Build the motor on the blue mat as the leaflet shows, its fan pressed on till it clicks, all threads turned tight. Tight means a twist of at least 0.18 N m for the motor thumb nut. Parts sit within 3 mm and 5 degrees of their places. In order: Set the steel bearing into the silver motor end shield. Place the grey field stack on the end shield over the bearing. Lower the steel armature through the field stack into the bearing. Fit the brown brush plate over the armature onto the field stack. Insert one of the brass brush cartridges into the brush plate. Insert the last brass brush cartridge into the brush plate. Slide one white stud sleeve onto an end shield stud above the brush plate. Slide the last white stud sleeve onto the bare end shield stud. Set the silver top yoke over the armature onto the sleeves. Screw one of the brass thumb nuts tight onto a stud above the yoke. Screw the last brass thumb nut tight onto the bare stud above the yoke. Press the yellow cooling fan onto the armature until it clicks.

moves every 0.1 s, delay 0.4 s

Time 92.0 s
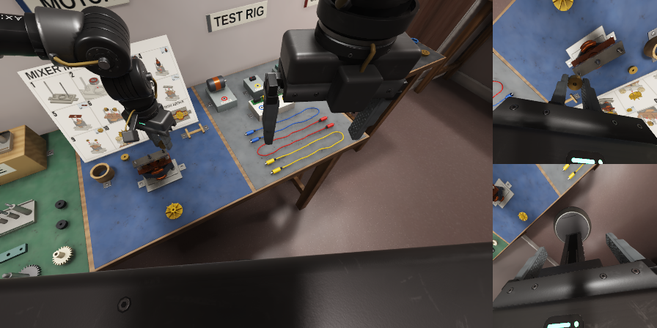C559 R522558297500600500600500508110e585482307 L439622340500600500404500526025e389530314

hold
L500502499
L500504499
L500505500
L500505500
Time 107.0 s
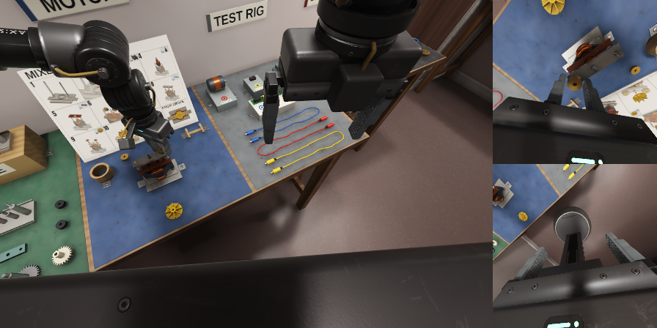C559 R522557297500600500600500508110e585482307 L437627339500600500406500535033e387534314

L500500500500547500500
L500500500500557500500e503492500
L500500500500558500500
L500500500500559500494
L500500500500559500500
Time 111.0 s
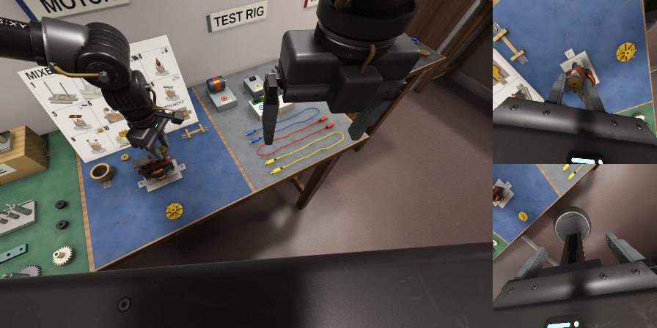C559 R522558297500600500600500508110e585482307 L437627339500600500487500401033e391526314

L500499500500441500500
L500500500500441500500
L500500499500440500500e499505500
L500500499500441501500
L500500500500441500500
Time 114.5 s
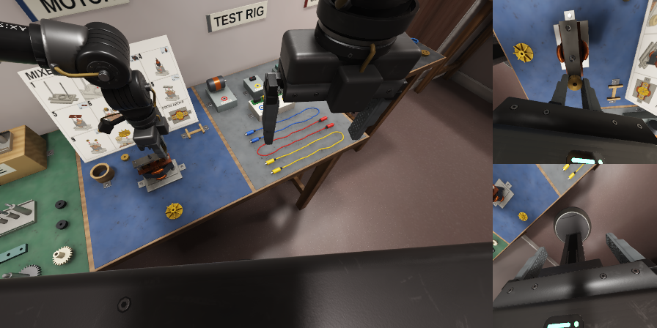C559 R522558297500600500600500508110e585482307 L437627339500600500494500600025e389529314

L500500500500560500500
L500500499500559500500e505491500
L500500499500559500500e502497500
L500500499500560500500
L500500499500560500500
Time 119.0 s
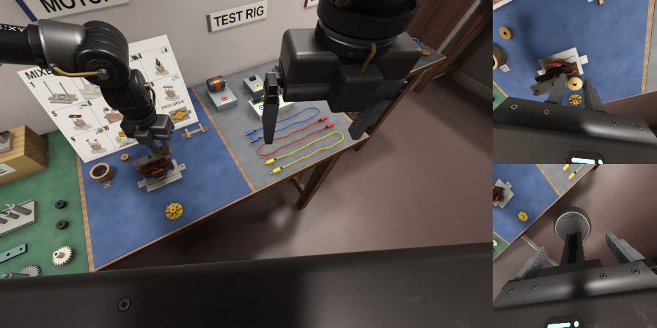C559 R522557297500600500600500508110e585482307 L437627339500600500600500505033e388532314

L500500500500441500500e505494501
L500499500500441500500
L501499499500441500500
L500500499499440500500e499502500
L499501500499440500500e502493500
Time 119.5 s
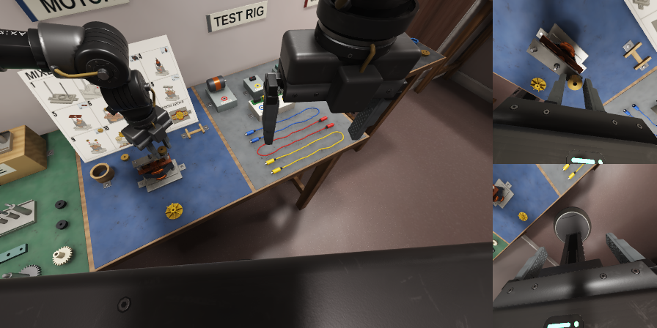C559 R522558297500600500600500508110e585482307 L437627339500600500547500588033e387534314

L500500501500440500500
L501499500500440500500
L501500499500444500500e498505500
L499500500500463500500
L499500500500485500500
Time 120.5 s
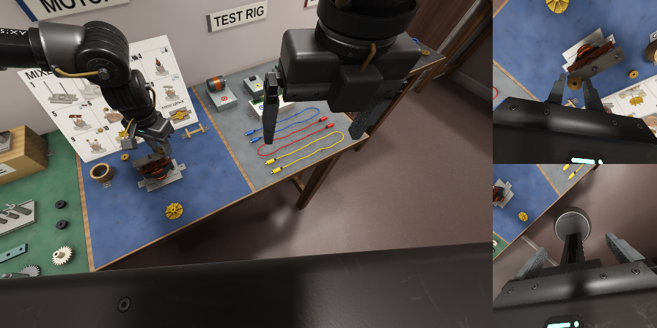C559 R522558297500600500600500508110e585482307 L437627339500600500404500529033e387534314

L500500500500531500500
L500500500500548500500
L500500500500558500500e503493500
L500500500500560500500
L500500500500560500500
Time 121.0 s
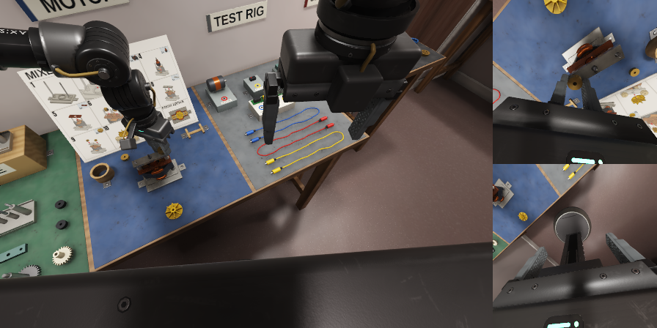C559 R522558297500600500600500508110e585482307 L437627339500600500406500535025e387534314

L500500500500560500500e503492500
L500500500500561500500
L500500500500560500500
L500500500500561500500e504491500
L500500500500560500500
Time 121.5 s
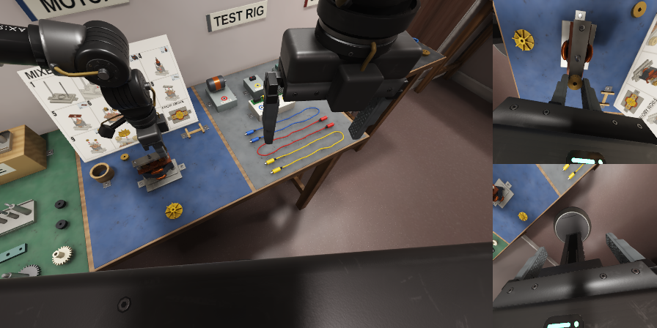C559 R522557297500600500600500508110e585482307 L437627339500600500472500596025e388531314

L500500500500560500500
L500500500500560500500
L500500500500561500500e505491500
L500500500500560500500
L500500500500560500500
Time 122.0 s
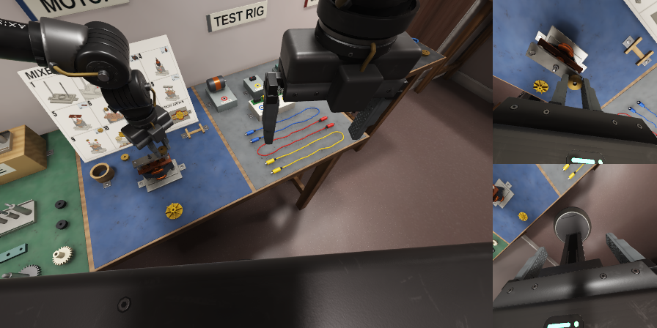C559 R522557297500600500600500508110e585482307 L437627339500600500561500579025e390527314

L500500500500560500500e500500500
L500500500500561500500
L500500500500561500500
L500500500500560500500
L500500500500559500500e498503500
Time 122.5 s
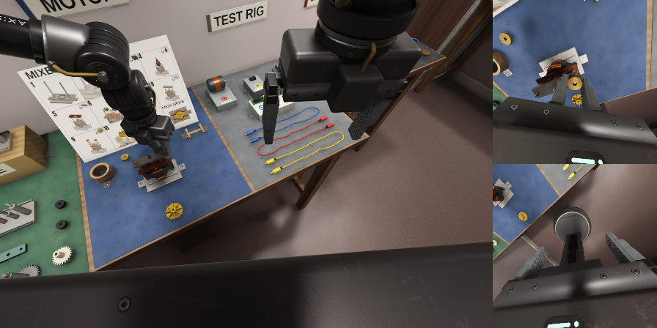C559 R522557297500600500600500508110e585482307 L437627339500600500597500477025e392524314

L500500500500555500500
L500500500500550500500
L500500500500542500500
L500500500500534500500
L500500500500526500500e498502500
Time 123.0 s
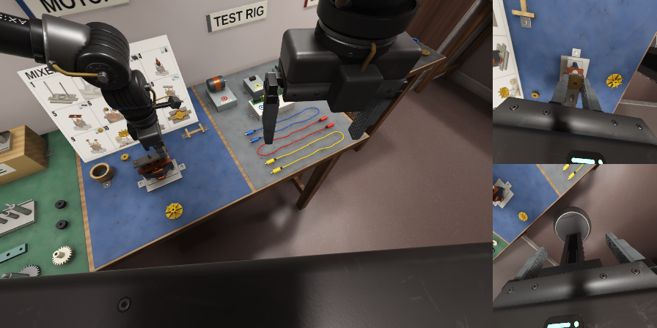C559 R522557297500600500600500508110e585482307 L437627339500600500539500408025e392524314

L500500500500520500500e496507500
L500500500500511500500
hold
hold
hold
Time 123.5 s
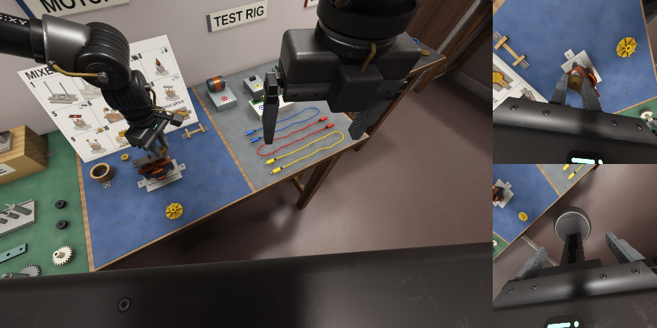C559 R522558297500600500600500508110e585482307 L437627339500600500465500406025e392524314

hold
hold
L500501500
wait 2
L500501500500505500500
L500501500500510500500
L500501500500512500500
L500501500500512500500
L500501500500513500500
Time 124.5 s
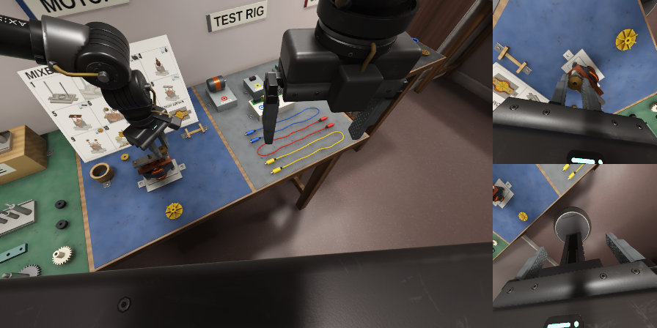C559 R522557297500600500600500508110e585482307 L437627339500600500456500410025e392525314

L500501500500513500500
L500501499500509500500
L500501499500505500500
hold
hold
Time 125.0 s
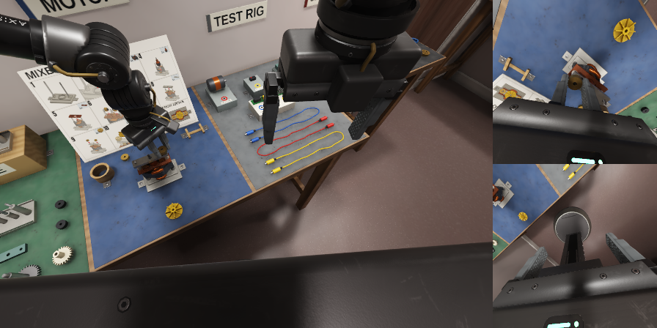C559 R522557297500600500600500508110e585482307 L437627339500600500441500420025e392524314

L500501500500501500510
hold
hold
hold
L500498500500499500500
L499491500500494500500
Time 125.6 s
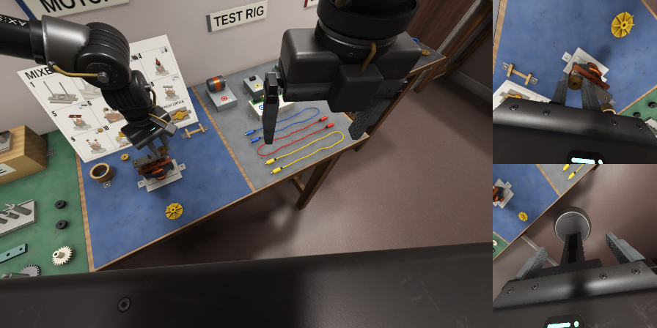C559 R522557297500600500600500508110e585482307 L437627339500600500435500424024e392524314

L498484500500487500500
L493480501500475500500
L487482503500464500500
L481488505500457500500
L477496506500454500500
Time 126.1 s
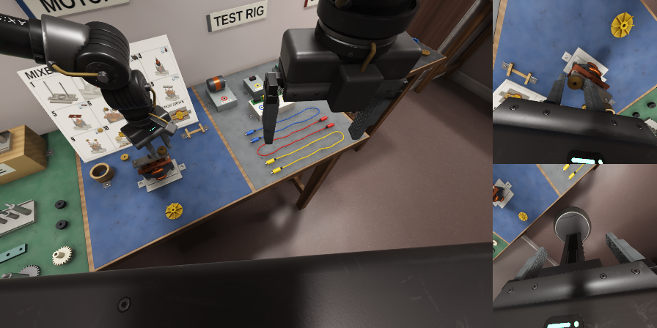C559 R522557297500600500600500508110e585482307 L437626339500600500437500423034e392524313

L475504507500453500500
L476510506500453500500e485511494
L477514506500454500500e487512495
L478515506500454500500
L479516506500453500500
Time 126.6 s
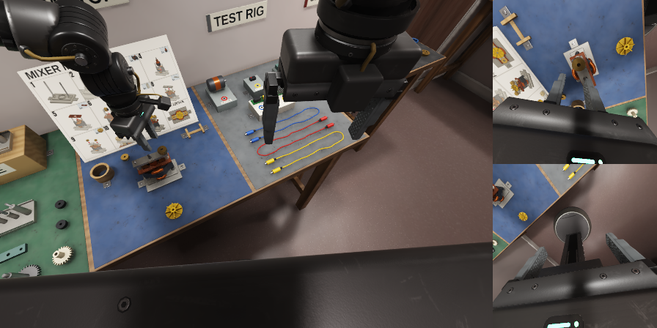C559 R522557297500600500600500508110e585482307 L430619341500600500493500400034e385522309

L480516505500453500500
L479517505500453501500
L479517505500453501500
L480517505500454500500e490515495
L480517505501453500500e491515495
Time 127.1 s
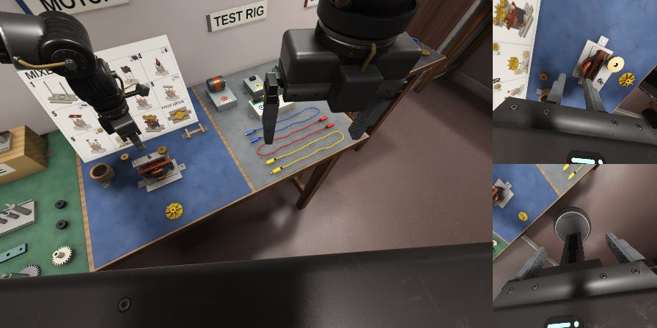C559 R522557297500600500600500508110e585482307 L418625344500600500568500426034e378529306

L479517506501453501500e491515495
L479517506500453501500e492518496
L479517505500453500500e492517495
L480517505500454500500e494516496
L482515505500458500500e496514497
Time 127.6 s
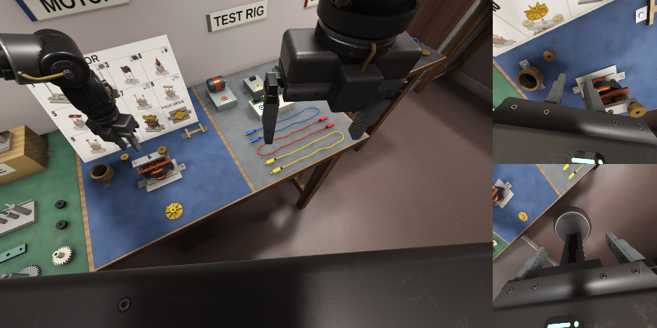C559 R522557297500600500600500508110e585482307 L408634346500600500600500498034e373537304

L484513505500464500500
L485512503501475500500
L487510503501486501500
L493505502500494501500
L498502501500498500500
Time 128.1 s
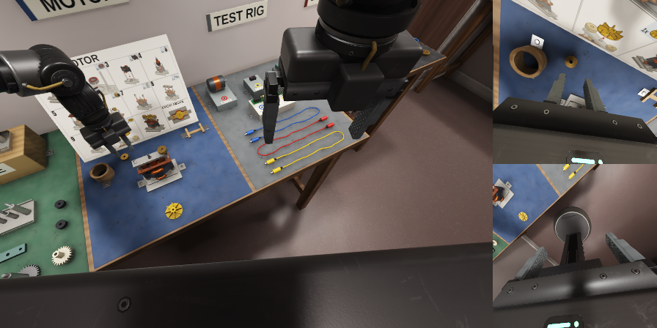C559 R522557297500600500600500508110e586482307 L398642349500600499571500571034e370546302

hold
hold
hold
L500508500500500500508
L500517500
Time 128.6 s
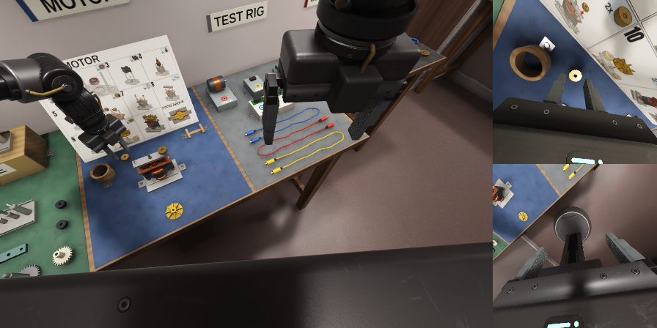C559 R522558297500600500600500508110e586482307 L393647350500600500551500586034e369550302

L500520500
L500517501
L500510500
L500504500
hold
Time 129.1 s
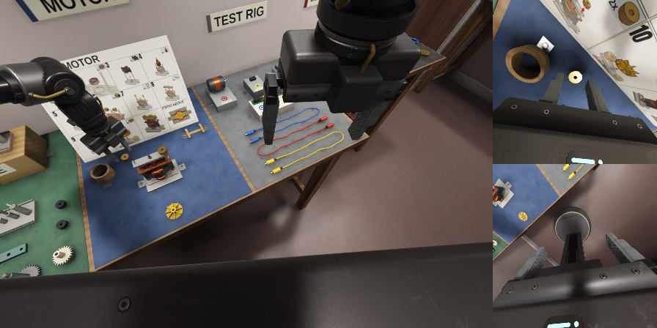C559 R522558297500600500600500508110e585482307 L393650350500600500551500586042e370552302

hold
hold
L500500500500500500479
hold
hold
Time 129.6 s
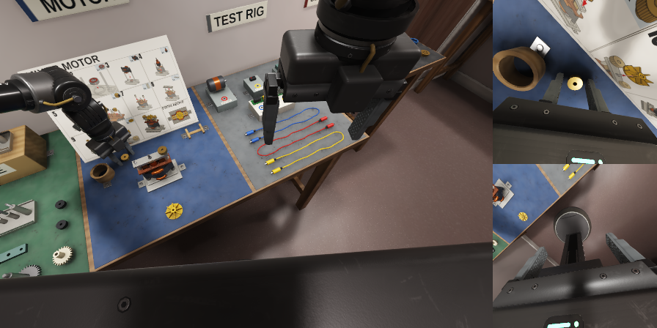C559 R522558297500600500600500508110e585482307 L393655350500600500551500586042e371555303

hold
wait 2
L500495500500497500495
L500487500500491500500
L502477499500480500500
L504470496500469500500
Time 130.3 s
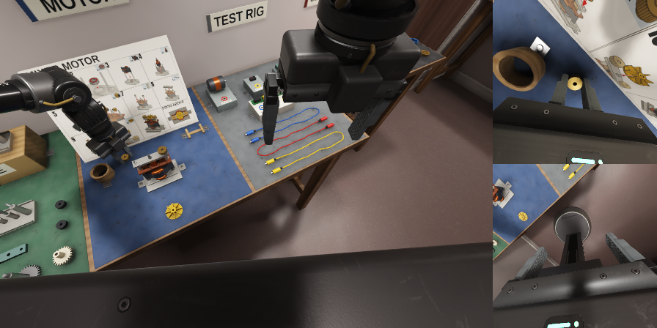C559 R522558297500600500600500508110e585482307 L393655350500600500551500586025e371555303

Re500500499 L508466493500461500500e494485494
L512465490500457500500e496477495
L517467487499455500500e499472498
L520470484499454500500e500473498
L522473482499455500500e501475498
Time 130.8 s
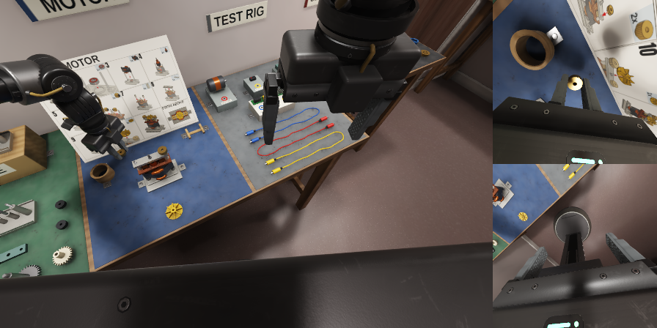C559 R522558297500600500600500508110e585482307 L394645349500600500521500598025e369551301

L524473481500454500500e500479497
L525475480500454500500e503478499
L525478479500454499500e504479499
L525484479499457499500e508478502
L525491480499461499500e509485504
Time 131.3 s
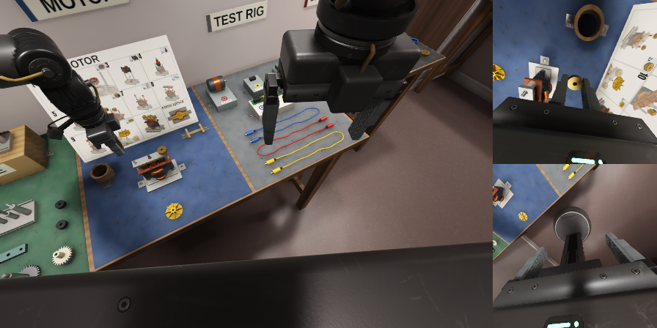C559 R522558297500600500600500508110e585482307 L403630342500600500447500585025e367539299

L521497483499471500500
L517501486500482500500
L511502491500492500500
L505502495500497500500
hold
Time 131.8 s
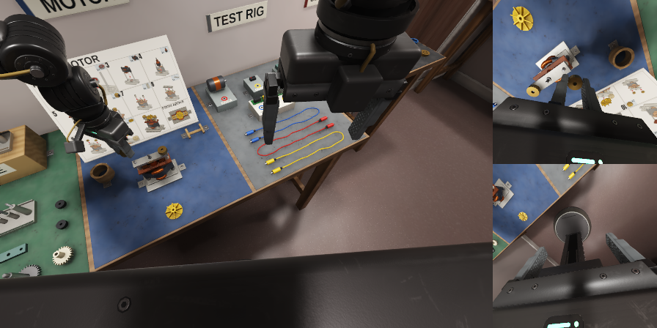C559 R522558297500600500600500508110e585482307 L415622332500600500404500528025e370529299

L500500500
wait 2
L500501500
L500503500
L500505500
L501505500
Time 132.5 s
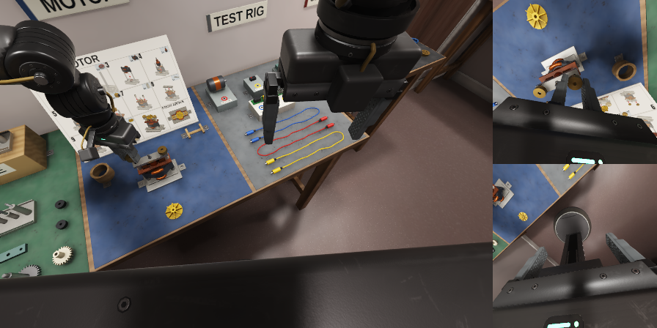C559 R522557297500600500600500508110e585482307 L419622329500600500401500517025e371529301

L501505500
L500505499
L500505499
L500505500
hold
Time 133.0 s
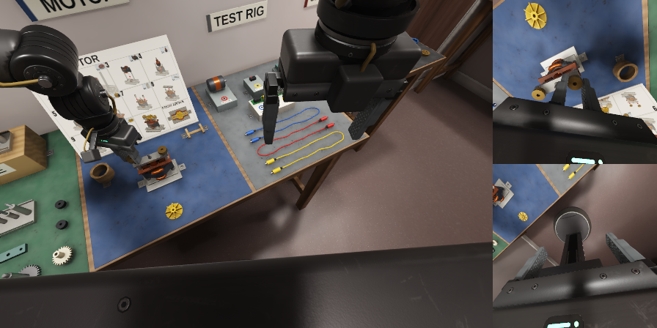C559 R522557297500600500600500508110e586482307 L419624329500600500401500517025e372531301

L500500500
hold
hold
hold
hold
hold
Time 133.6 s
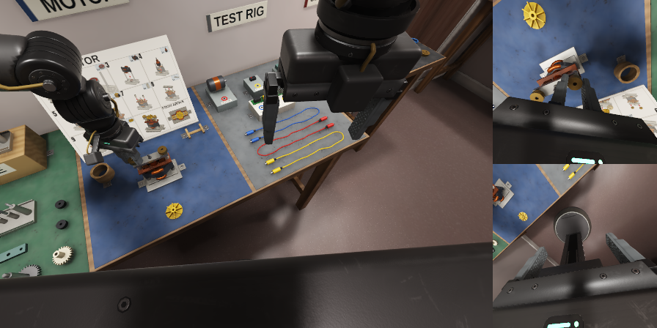C559 R522558297500600500600500508110e585482307 L419626329500600500401500517025e372532302

L500500500500511500504
L500500500500525500500
L500500500500540500500
L500500500500551500500e501496500
L500500500500557500500
L500500500500559500500
L500500500500559500500e501496500
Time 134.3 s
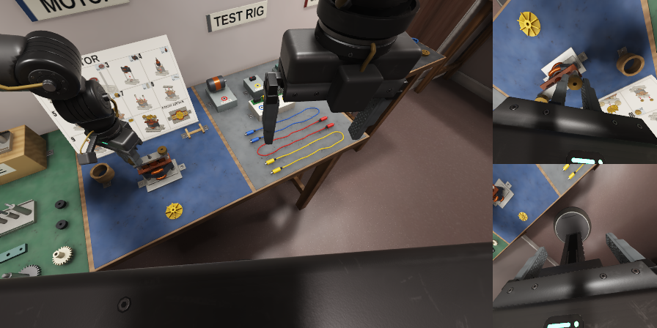C559 R522557297500600500600500508110e585482307 L419626329500600500408500538025e372532302

L500500500500558500500
L500500500500558500500
L500500500500558500500e502495500
L500500500500558500500
L500500500500558500500
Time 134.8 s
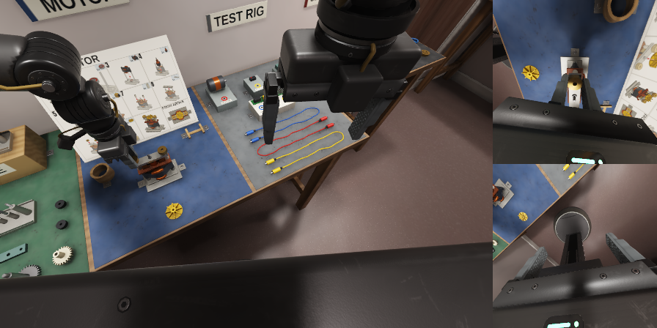C559 R522558297500600500600500508110e585482307 L419626329500600500481500598025e372531302

L500500500500559500500e503495501
L500500500500558500500
L500500500500559501500
L500500500500559501500
L500500500500559500500e502495500
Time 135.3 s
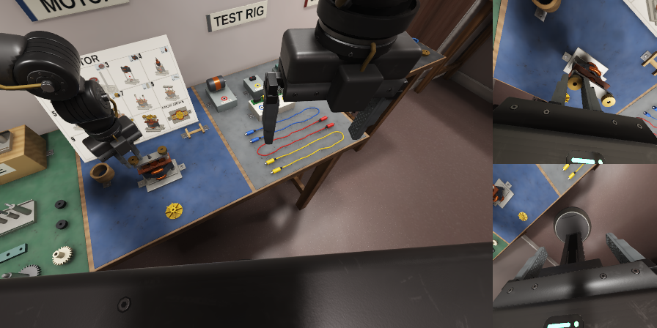C559 R522557297500600500600500508110e585482307 L419626329500600500573500568025e373529302

L500500500500558500500e500502500
L500500500500559500500
L500500500500559500500
L500500500500558500500
L500500500500559500500
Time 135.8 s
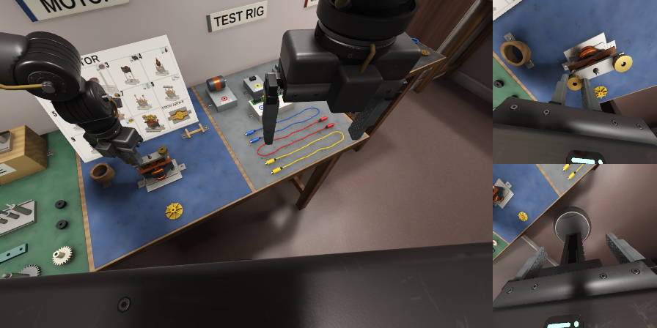C559 R522558297500600500600500508110e585482307 L419626329500600500597500475025e374527302

L500500500500559500500
L500500500500559500500
L500500500500559500500e499503500
L500500500500558500500
L500500500500558500500
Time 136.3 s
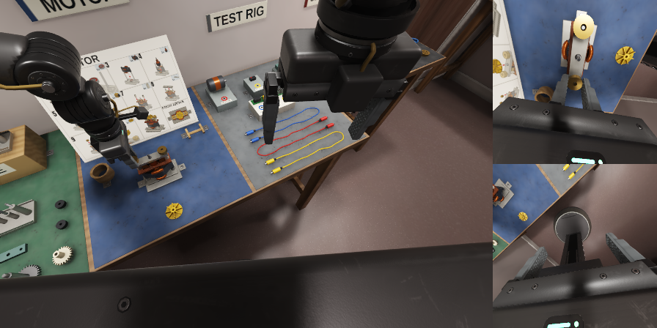C559 R522557297500600500600500508110e585482307 L419626329500600500529500404025e373527302

L500500500500555500500
L500500500500536500500
L500500500500515500500
hold
hold
